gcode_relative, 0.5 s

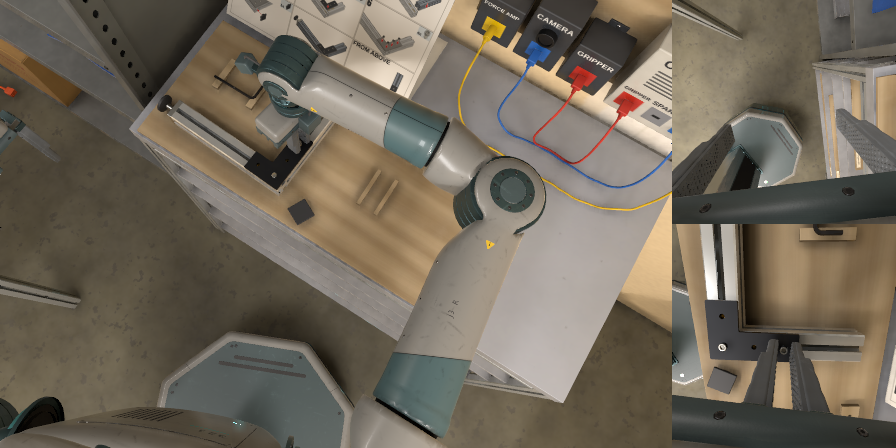R 616 -66 919, 0 0 -100, 84 -55 0, 16. L 421 332 1040, 0 0 -100, 91 -42 0, 128. Base. Camera 240 -182 1867, 24 2 -97, 15 -99 1

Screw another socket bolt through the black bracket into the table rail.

T1 G91 G1 X-0.6 Y0.4 Z-0.4 A-0.1 B0.1 C-10.4 S0.0
